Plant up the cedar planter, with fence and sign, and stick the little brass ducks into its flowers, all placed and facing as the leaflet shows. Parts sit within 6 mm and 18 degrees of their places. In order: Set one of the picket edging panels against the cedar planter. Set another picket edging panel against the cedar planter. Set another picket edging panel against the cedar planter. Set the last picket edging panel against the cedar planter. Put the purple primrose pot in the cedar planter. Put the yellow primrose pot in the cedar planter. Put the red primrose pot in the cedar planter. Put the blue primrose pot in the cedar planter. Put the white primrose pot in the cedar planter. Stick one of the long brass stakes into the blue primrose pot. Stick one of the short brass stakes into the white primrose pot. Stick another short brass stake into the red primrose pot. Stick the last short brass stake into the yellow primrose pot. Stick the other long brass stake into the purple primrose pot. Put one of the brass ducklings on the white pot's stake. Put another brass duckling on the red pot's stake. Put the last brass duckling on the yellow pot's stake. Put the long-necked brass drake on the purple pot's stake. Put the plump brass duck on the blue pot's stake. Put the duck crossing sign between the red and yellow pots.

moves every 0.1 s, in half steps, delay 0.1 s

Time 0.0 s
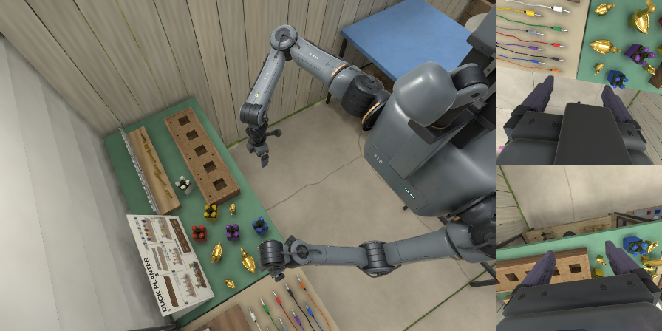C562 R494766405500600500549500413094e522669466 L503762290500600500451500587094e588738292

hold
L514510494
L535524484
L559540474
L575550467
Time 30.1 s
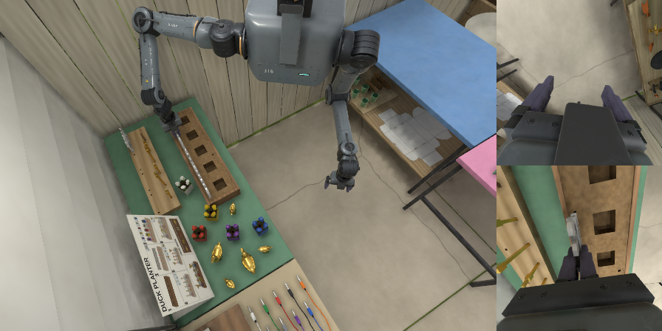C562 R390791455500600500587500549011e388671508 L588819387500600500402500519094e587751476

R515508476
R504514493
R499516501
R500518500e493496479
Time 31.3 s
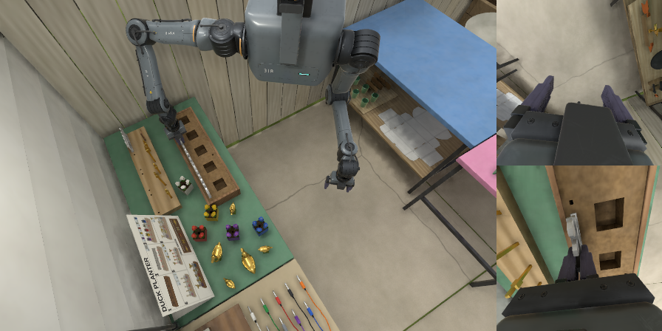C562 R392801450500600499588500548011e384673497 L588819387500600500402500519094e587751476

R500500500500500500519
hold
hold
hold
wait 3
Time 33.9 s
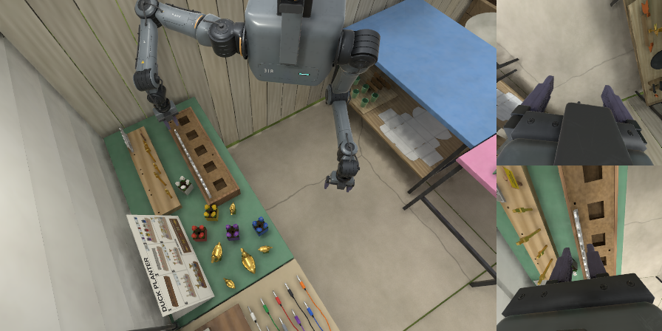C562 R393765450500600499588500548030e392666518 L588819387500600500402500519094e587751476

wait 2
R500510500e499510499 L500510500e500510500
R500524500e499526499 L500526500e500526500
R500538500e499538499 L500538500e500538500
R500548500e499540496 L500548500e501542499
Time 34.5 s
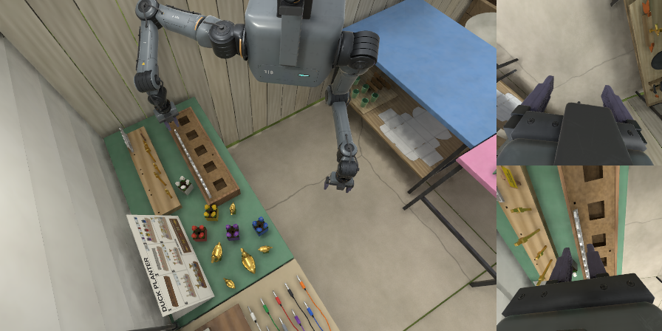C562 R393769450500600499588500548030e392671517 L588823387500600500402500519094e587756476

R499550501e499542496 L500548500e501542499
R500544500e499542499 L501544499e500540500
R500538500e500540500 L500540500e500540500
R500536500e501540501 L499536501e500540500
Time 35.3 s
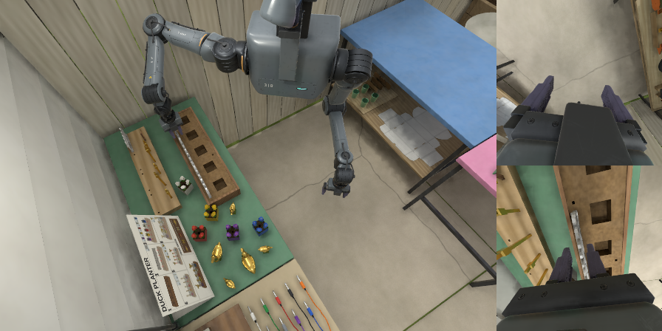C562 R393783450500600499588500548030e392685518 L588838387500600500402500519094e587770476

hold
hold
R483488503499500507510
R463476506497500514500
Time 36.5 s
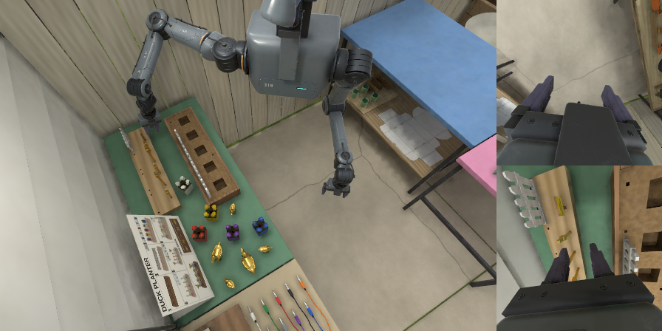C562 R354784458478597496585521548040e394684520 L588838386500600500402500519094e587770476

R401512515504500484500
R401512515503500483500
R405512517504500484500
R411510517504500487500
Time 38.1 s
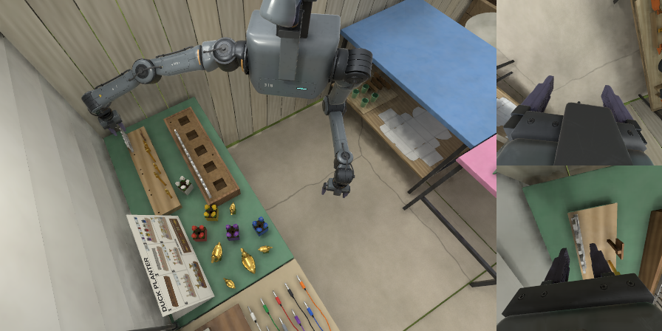C562 R311794465500600500587500549040e383700473 L588838386500600500402500519094e587770476

hold
R504518493
R507538487
R507552490
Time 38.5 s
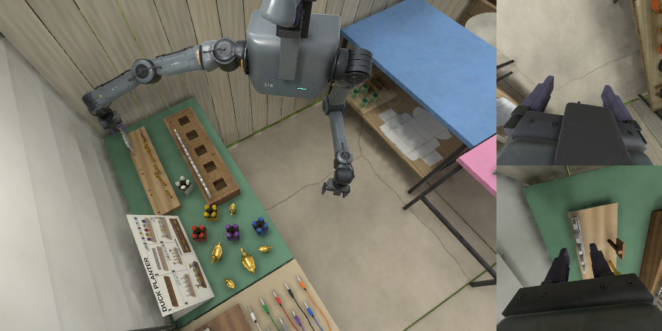C562 R311797464500600500587500549040e383702472 L588838387500600500402500519094e587770476

R504554496500500500460e506526491
R501546499e507526493
R499530501e507526490
R499516501
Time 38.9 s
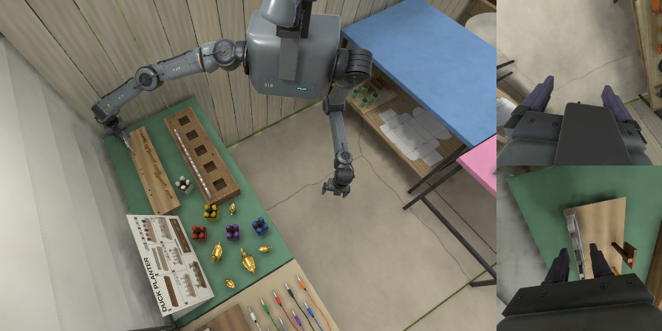C562 R312807463500600500587499549040e385709469 L588838387500600500402500519094e587770476

hold
hold
hold
hold
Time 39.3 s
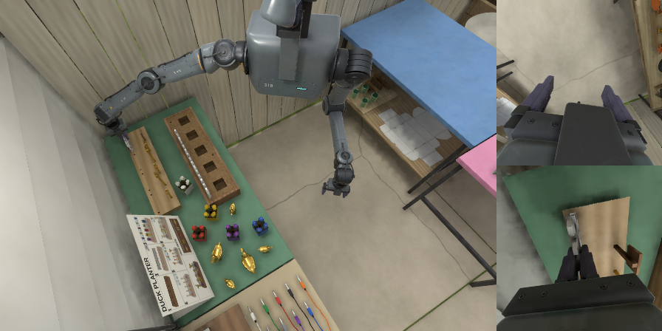C562 R312808464500600500587500549011e385709469 L588838387500600500402500519094e587770476

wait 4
R500498500
hold
hold
hold
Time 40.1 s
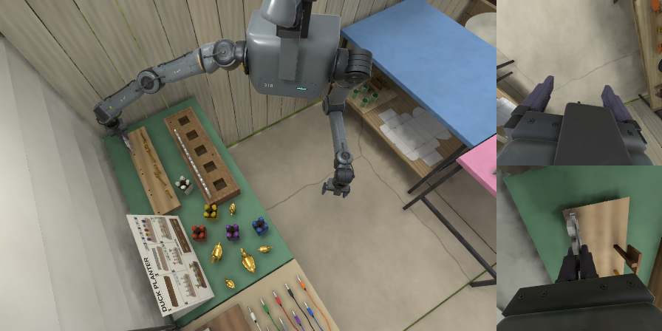C562 R312808464500600500587500549011e385709469 L588838387500600500402500519094e587770476

R499478499
R500452500
R501434501499500501500
R507432504
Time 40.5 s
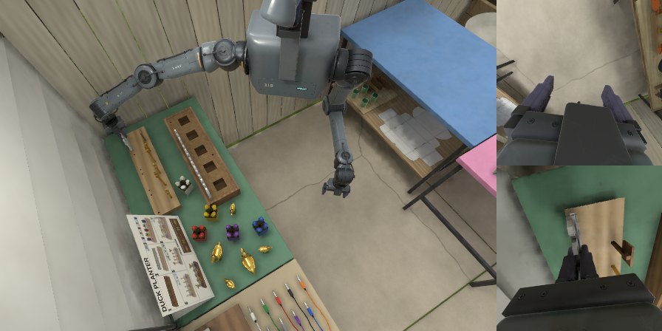C562 R312799463499600500587501549011e383701475 L588838387500600500402500519094e587770476

R520438508500500506500
R531448508500500508500
R537448511499500510500
R544440512499500513500
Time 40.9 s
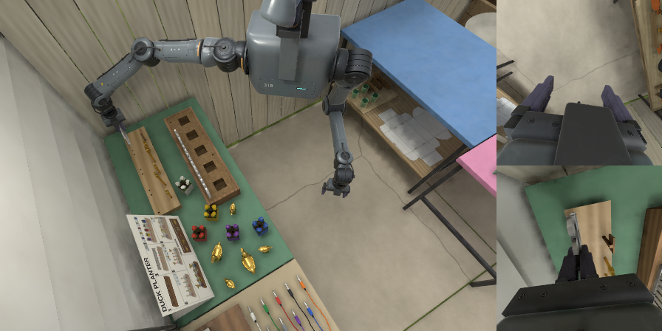C562 R318787466493600500587506549011e384689496 L588838387500600500402500519094e587770476

R551428514499500516500
R557424516497500517500
R561428518497500517500e549480598
R574454522500500517500
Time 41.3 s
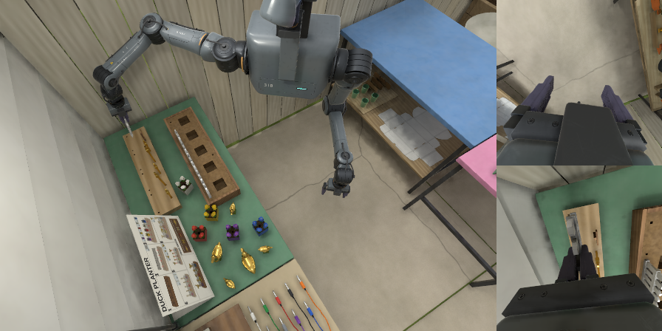C562 R330770469479598499586519548011e394682520 L588838387500600500402500519094e587770476

R588486524500500517500
R592514529
R591530530500498503500e543498550
R588542530503500497500e536506541
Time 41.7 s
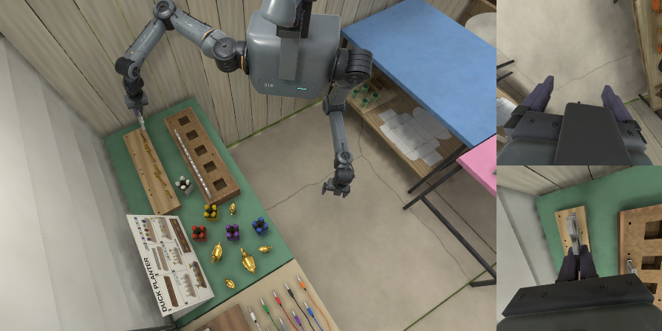C562 R349771475470596499583526548011e405679535 L588838387500600500402500519094e587770476

R585548530501500490500
R577550530501500479500
R564546532501500470500
R551542528500500469500
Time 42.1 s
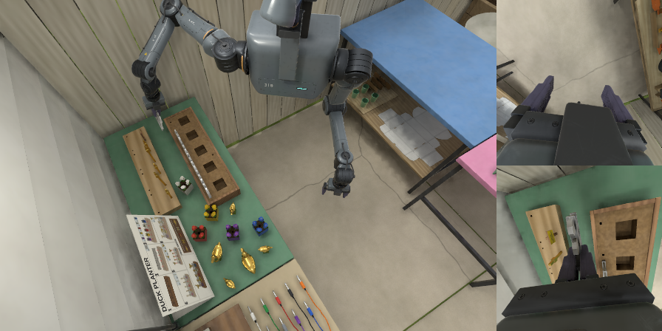C562 R367782482484599500586514548011e409680539 L588838387500600500402500519094e587770476

R543538522498500470500
R528534514500500480500
R511528506501500490500
R503518503
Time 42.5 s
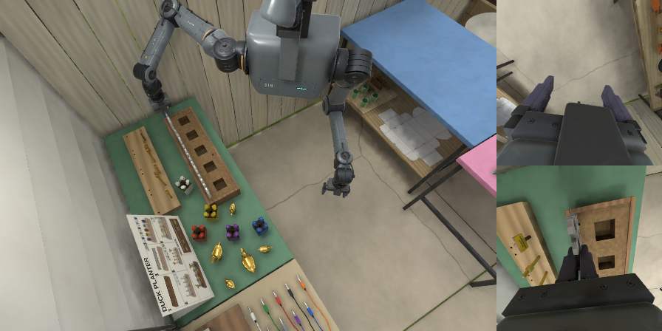C562 R373790485499600500588500548011e407681537 L588838387500600500402500519094e587770476

R501510501e499512499
R500506500e500510500
hold
hold
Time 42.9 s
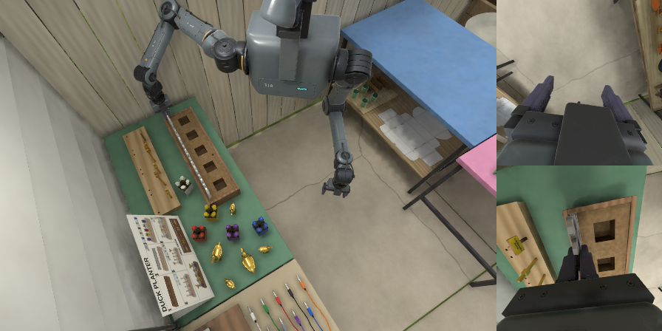C562 R373791485500600500588500548011e407682537 L588838387500600500402500519094e587770476

hold
R510498484
R519498469
R514506474
R504514490499500499500
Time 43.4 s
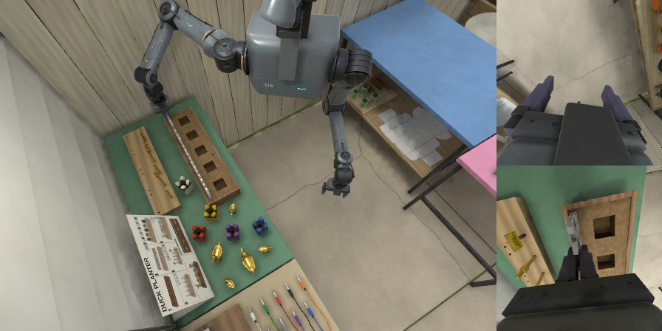C562 R376791481500600500587500548011e405683535 L588838387500600500402500519094e587770476

R501518499
R500518500
R499520499
R500526500
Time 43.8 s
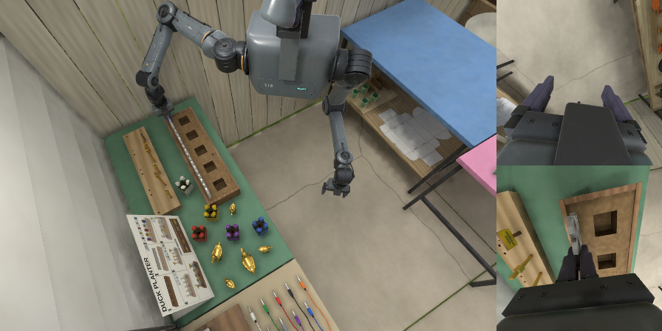C562 R376795481500600500587500548011e404684534 L588838387500600500402500519094e587770476

R500528500
R500526500e494516494
R500516500e497510497
hold
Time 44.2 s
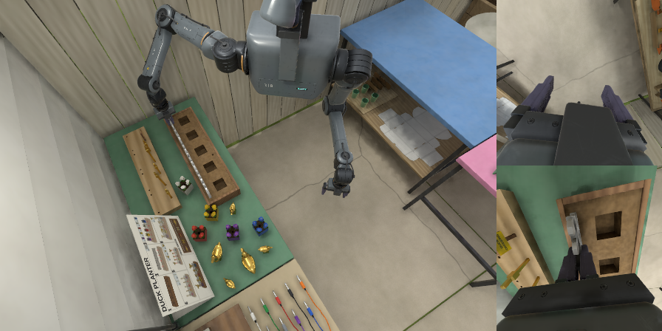C562 R376801480500600500588500548011e403686533 L588838387500600500402500519094e587770476

hold
hold
R500500500500500500519
hold
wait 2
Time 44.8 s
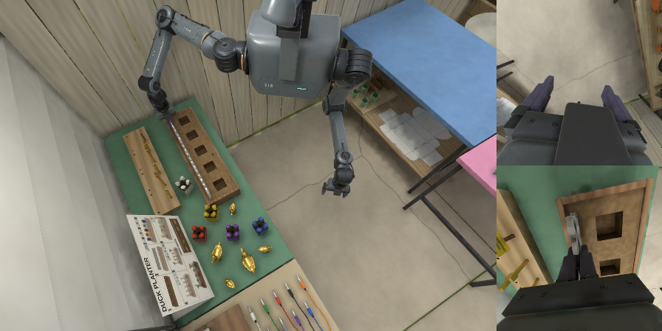C562 R376801480500600500587500548011e403686533 L588838387500600500402500519094e587770476

hold
hold
R500494500
R500474500
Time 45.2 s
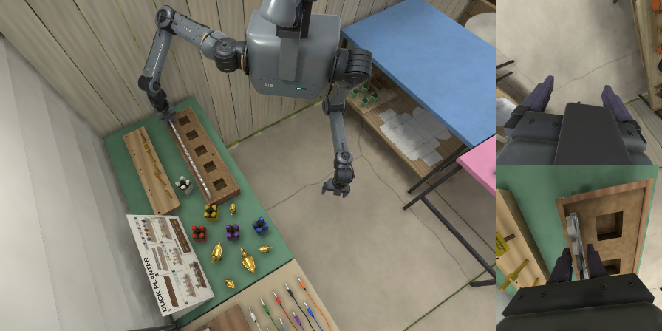C562 R376801480500600500587500549030e403686533 L588838387500600500402500519094e587770476

R500452500
R500446500
R500454500e513490513
R500474500
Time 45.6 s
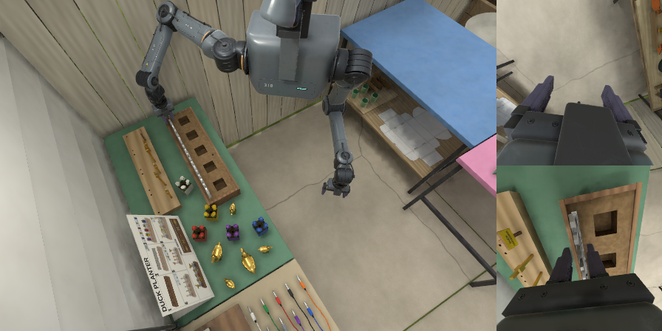C562 R376791480500600500587500548030e406683536 L588838387500600500402500519094e587770476

hold
R501500501
hold
hold
hold
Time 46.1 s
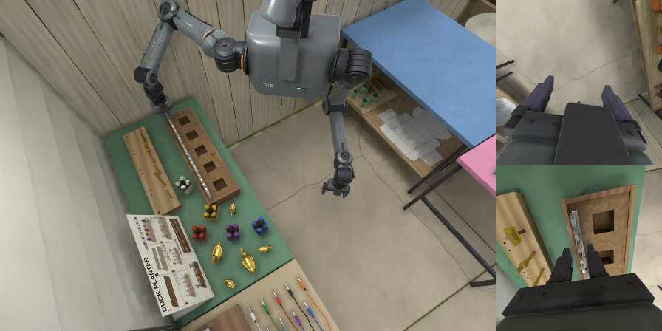C562 R376789481500600500587500549030e406682536 L588838387500600500402500519094e587770476

R500496500 L500496500
R500488500e499488499 L500488500e500486500
R500474500e499474499 L500474500e500472500
R499462499e499462499 L500462500e500462500
R500452500e501458501 L500452500e499460501
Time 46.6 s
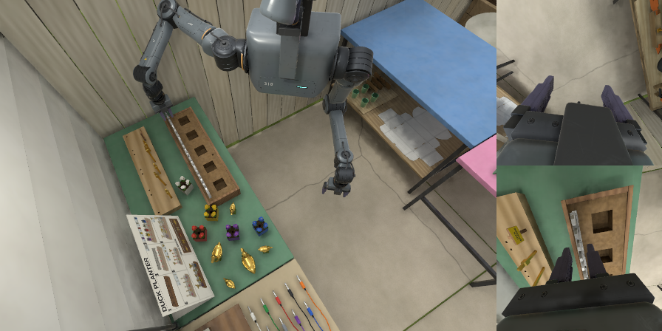C562 R376785480500600500587500548030e406677536 L588834387500600500402500519094e587765476

R500450500e501456501 L500450500e499460501
R499456501e500460500 L500456500e500460500
R500460500e500460500 L500460500e500460500
R500462500e499460499 L500462500e500460500
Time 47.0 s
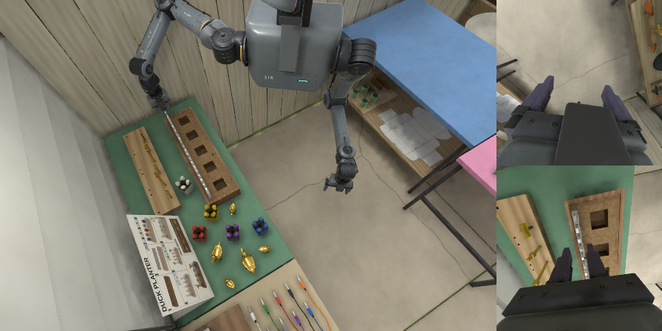C562 R376774481500600500587500549030e407668537 L588823387500600500402500519094e587756476

R500462500e499460499 L500462500e500460500
R500462500e499462499 L500462500e501460499
R500460500e499460499 L500460500e500460500
R500460500e499460499 L500460500e500460500
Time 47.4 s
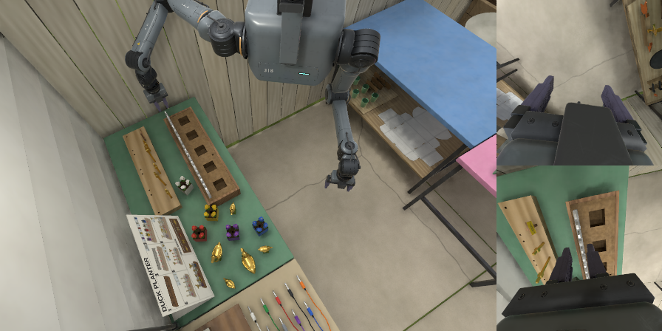C562 R376766480500600500587500549030e407659537 L588814387500600500402500519094e587747476

R500460500e500460500 L499460501e500460500
R500462500e500462500 L500462500e500460500
R500468500e497464497 L500468500e501460499
R500480500e496474496 L500482500e504468499
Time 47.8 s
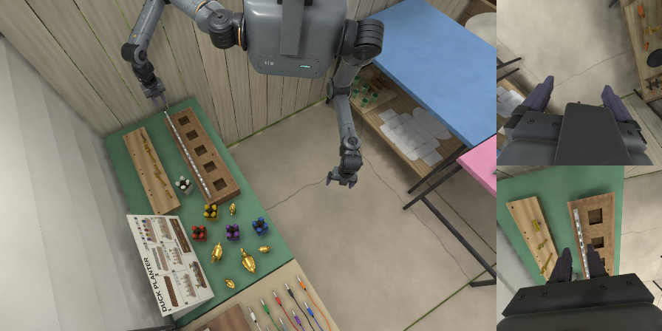C562 R376757480500600500587500548030e406650536 L588806387500600500402500519094e587738476

R500494500
hold
L500498500
hold
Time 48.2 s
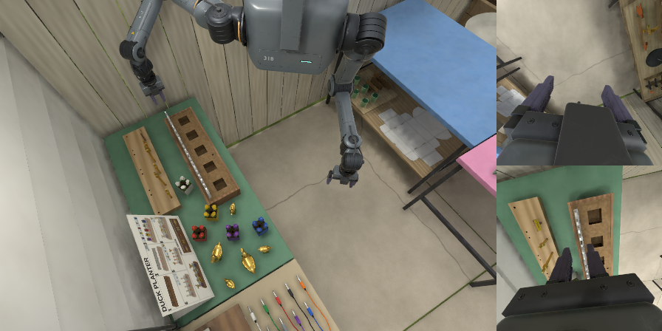C562 R376756480500600500587500548030e406649536 L588804387500600500402500519094e587736476

hold
B502502500
B508507500
B519515501
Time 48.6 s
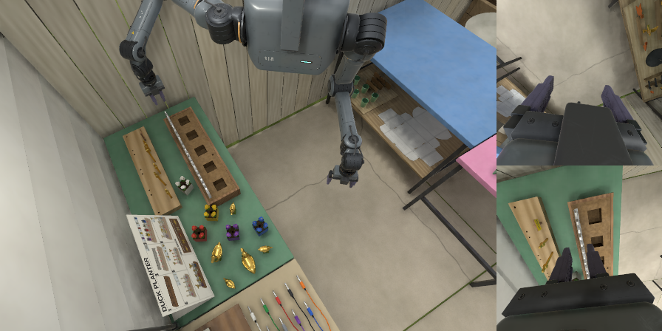C562 R376755479500600500587500548030e407649535 L589805386500600500402500519094e588736475

B529524502
B538531502
B543536502
B546538502
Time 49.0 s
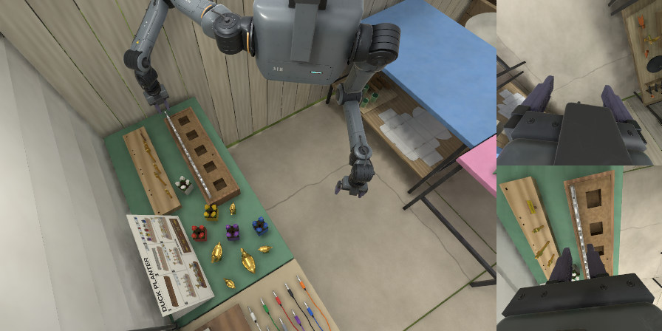C562 R386755460500600500587500549030e416649516 L599804368500600500402500519094e598736457

B545537503
B542534503
B535529502
B527522501
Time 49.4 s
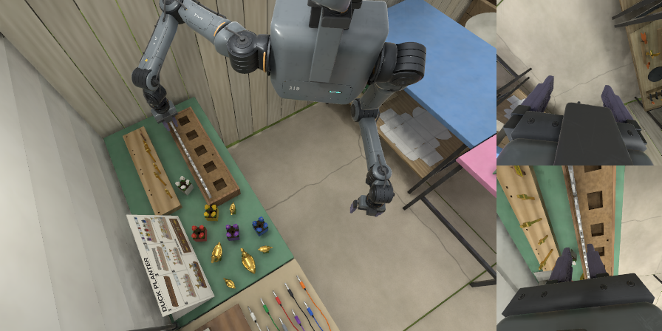C562 R398755437500600500587500550030e427649494 L612804346500600500402500518094e609736436

B517514501
B507506500
hold
hold
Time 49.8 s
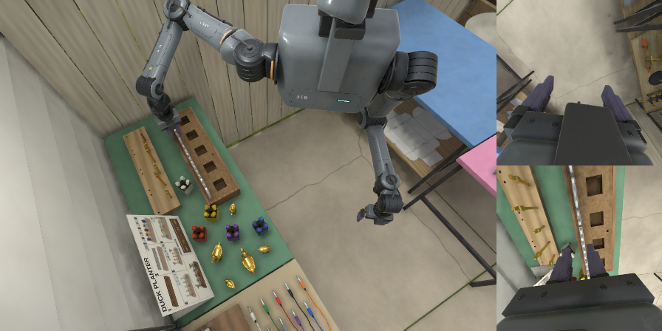C562 R401755433500600500587500550030e430649489 L615804342500600500402500518094e612736431

hold
hold
hold
hold
R508490486500496506540
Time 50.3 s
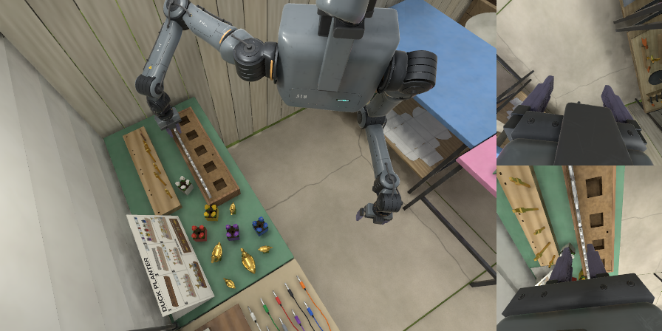C562 R401755433500600500587500550030e430649489 L614804342500600500402500518094e612736432

R519486469499490513540
R531504452497484520540
R540524436497478525540
R550536423499474518540e457520450
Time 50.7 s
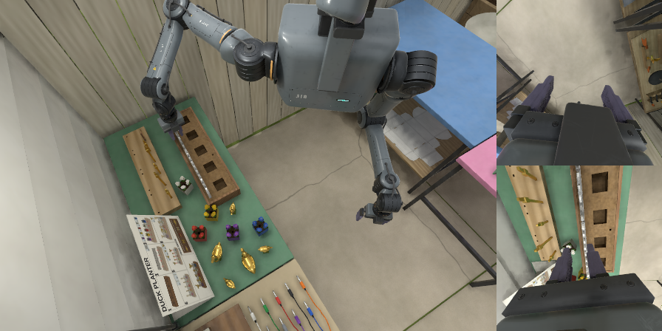C562 R406755425489599498581510558041e428649486 L614804342500600500402500518094e612736431

R554540416501472507530e444530426
R554540413501472496500
R556540412503472489500
R556542412504472487500
